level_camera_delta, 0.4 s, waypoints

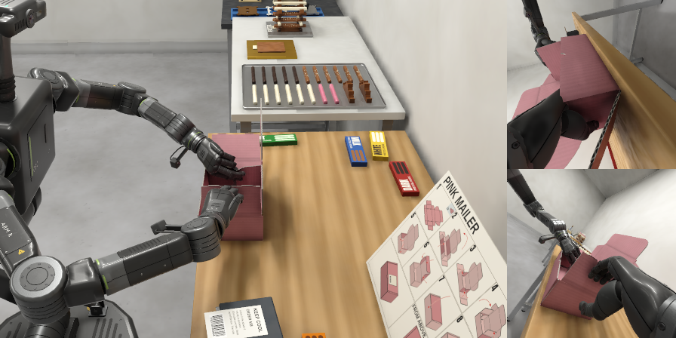R -77 786 1037, 13 79 61, 16 -62 77, 50, tips 15 14 124, 21 78 125, 4 80 125, -13 80 122, -27 82 109. L -40 848 1303, 89 45 2, -6 7 100, 0, tips 15 -39 124, 24 -49 125, 5 -52 125, -10 -43 56, -22 -42 51. Base. Camera 896, 0 54 84, 100 0 0

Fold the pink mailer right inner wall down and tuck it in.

R511511536500490500501t500500500i500502500m500500500r500500500l500500500 L502505501501500497500t507464480i492526484m500511494r500500500l500500500
